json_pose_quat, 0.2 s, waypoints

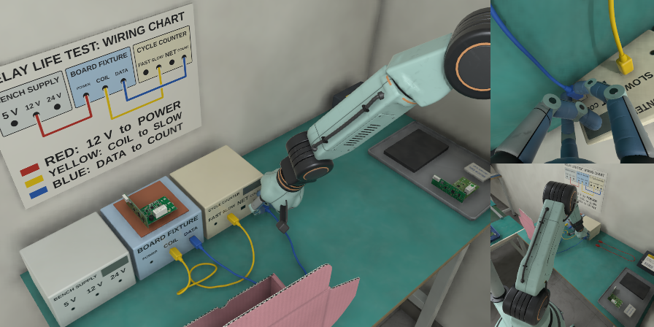R 552 228 842, 43 2 -90, 85 33 41, 20, tips 0 28 103, 9 6 142, -15 -2 144. Base. Camera -19 764 1681, 57 -48 -67, -64 -77 0
{"arm": {"position": [0.552, 0.228, 0.842], "rotation": [0.173, 0.562, 0.797, 0.134], "gripper": 0.020, "thumb": [0.000, 0.028, 0.103], "index": [0.009, 0.006, 0.142], "middle": [-0.015, -0.002, 0.144]}, "base": [0.000, 0.000, 0.000]}

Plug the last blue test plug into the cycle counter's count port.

{"arm": {"position": [0.555, 0.228, 0.842], "gripper": 0.005, "index": [-0.010, 0.000, 0.130], "middle": [0.006, -0.001, 0.134]}}
